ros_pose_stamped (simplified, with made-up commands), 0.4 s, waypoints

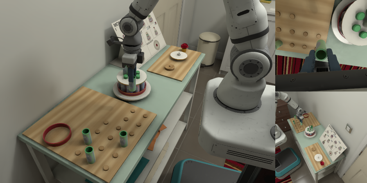R 491 -2 944, 0 1 -100, 6 -100 -1, 26. Base. Camera 237 690 1447, 25 -75 -62, -95 -32 0
pose: {position: {x: 0.4906, y: -0.0024, z: 0.9440}, orientation: {x: -0.999, y: -0.032, z: 0.000, w: 0.003}}
gripper: {position: 0.0263}
base: {forward: 0.0000, left: 0.0000, turn_left: 0.000}

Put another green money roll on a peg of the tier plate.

pose: {position: {x: 0.4878, y: -0.1353, z: 0.9777}, orientation: {x: -1.000, y: -0.031, z: 0.001, w: 0.000}}
gripper: {position: 0.0243}
